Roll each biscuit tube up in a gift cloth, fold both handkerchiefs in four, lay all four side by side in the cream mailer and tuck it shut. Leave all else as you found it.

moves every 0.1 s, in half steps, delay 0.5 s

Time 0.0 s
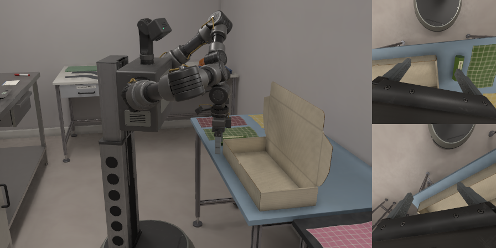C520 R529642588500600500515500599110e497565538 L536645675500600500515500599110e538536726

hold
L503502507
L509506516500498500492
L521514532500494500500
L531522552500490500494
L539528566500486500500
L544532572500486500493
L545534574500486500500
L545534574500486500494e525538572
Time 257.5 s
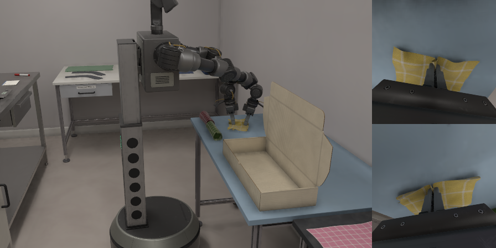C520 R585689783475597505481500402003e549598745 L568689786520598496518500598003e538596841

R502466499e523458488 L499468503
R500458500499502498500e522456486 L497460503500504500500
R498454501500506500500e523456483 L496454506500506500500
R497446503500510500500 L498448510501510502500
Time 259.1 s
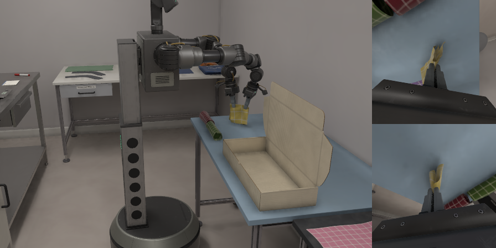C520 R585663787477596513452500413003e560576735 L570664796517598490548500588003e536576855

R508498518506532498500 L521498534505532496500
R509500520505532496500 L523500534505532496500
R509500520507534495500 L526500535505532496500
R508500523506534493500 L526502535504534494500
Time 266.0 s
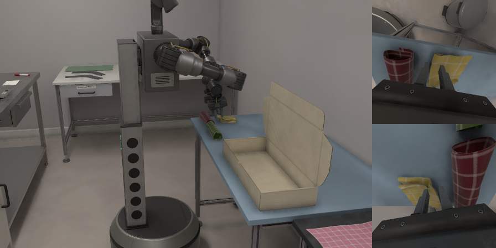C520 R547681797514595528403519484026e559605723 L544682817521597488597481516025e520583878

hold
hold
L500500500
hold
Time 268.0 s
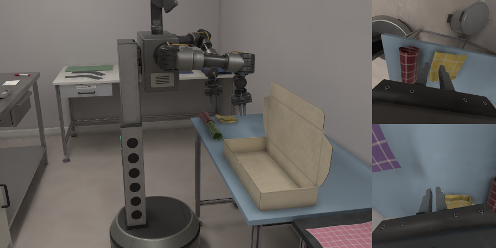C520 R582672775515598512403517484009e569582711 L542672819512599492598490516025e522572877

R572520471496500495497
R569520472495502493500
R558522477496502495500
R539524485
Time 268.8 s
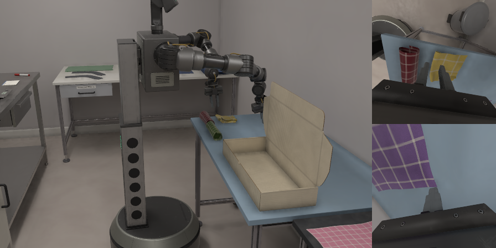C520 R613681763521598504404522484000e567586714 L542672819512599492598490516025e523572877

R500518500
R500514500
R500510500
hold
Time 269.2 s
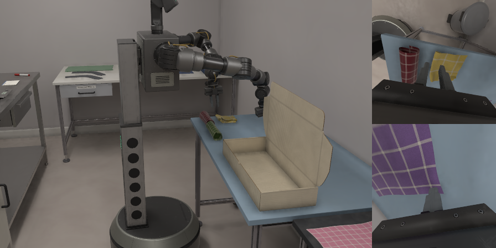C520 R616686762522597504404522484000e566591717 L542672819512599492598490516025e523572877

R499502498
hold
hold
R500502500
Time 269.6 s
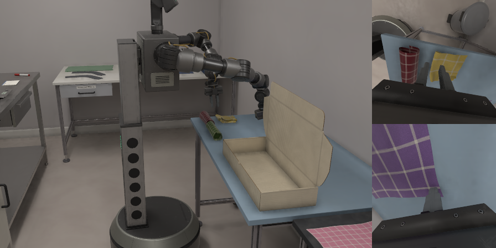C520 R616689762522597504404523484000e565593718 L542672819512599492598490516025e523572877

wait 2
R494502502
R489502505
R482502510
R477502512
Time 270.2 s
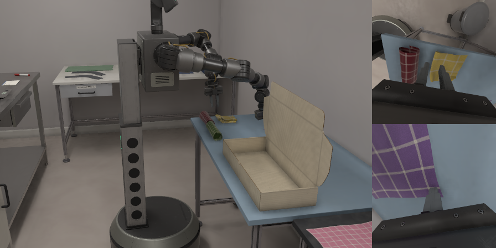C520 R616689762522597504404523484000e565593718 L542672819512599492598490516025e523572877

R475502513
R473502514
R474502516
R474502516
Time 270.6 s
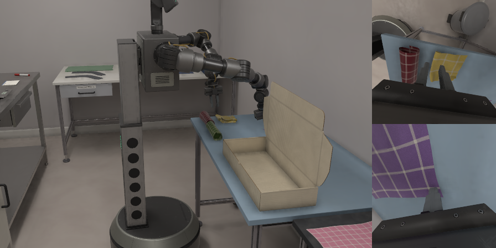C520 R614689763523597504404523484000e565593718 L542672819512599492598490516025e523572877

R473502514
R473502514e500494504
R473504514
R473504514
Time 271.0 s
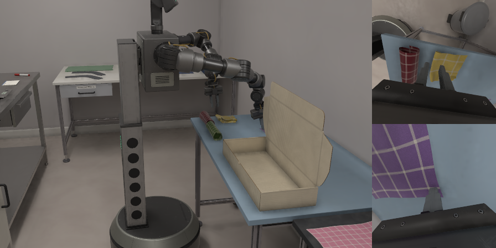C520 R610689765523597503404523484000e565593717 L542672819512599492598490516025e523572877

R477504512
R484504509
hold
R494504502
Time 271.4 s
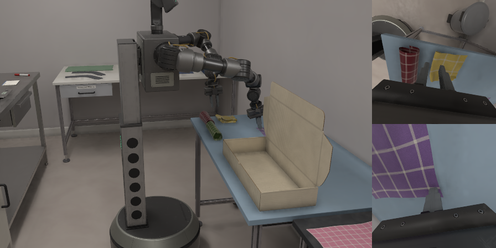C520 R605689768523597504404523484000e565592718 L542672819512599492598490516025e523572877

hold
hold
hold
R491504504
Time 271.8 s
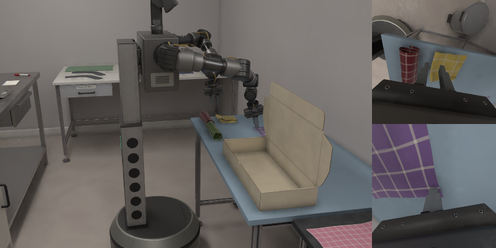C520 R601689770523597503404523484000e565592719 L542672819512599492598490516025e523572877

R482504508
R471504513
R463504516
R458504518
R456504519
R456504519
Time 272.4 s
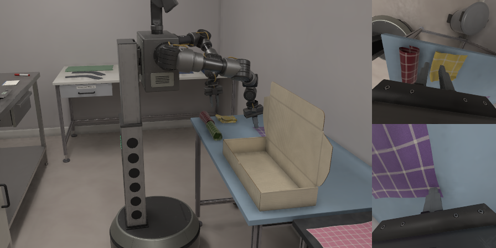C520 R600689771523597504404523484000e565592719 L542672819512599492598490516025e523572877

R458504518
R458504518
R458504518
R456504519
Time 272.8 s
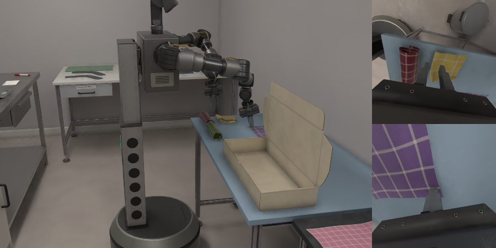C520 R592689774523597504404523484000e564592720 L542672819512599492598490516025e523572877

R456504519
R457504521
R456504519e491500524
R458504518e491500519
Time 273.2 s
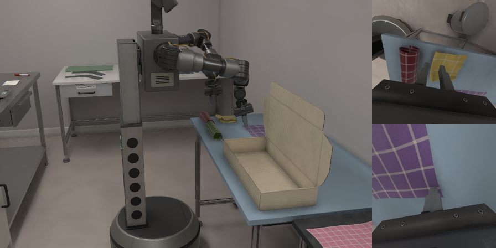C520 R585689778523597504404523484000e564593721 L542672819512599492598490516025e523572877

R460504518
R467504514
R474504511
R485504506
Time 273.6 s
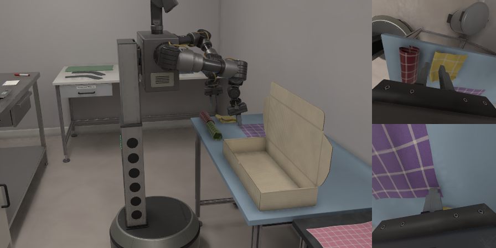C520 R577689782523597504404523484000e562594724 L542672819512599492598490516025e523572877

hold
hold
hold
R499500498 L507500497
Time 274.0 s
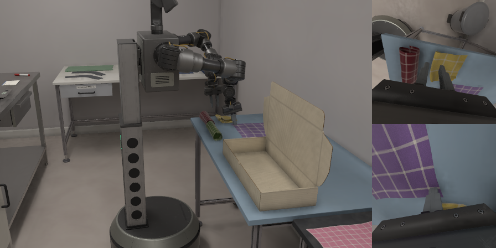C520 R570689785523597504404523484000e561594728 L542672819512599492598490516025e523572877

R499496498 L517502493499500503503
R503488497 L531504486
R505480496500500500510 L544504481500500504504
R509476490501500502507 L550504479502500504500
R514478483501500502510 L551506478502500504500
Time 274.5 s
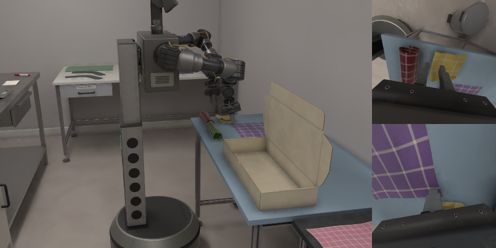C520 R568689785523597503404523484000e560595729 L542672819512599492598490516025e523572877

R524480470500500504500 L553506477502500504500
R530486459501500508514 L553506477500500504503
R536490447502500510500 L553504477500500504500
R541492439502500510506 L553506477502500504500
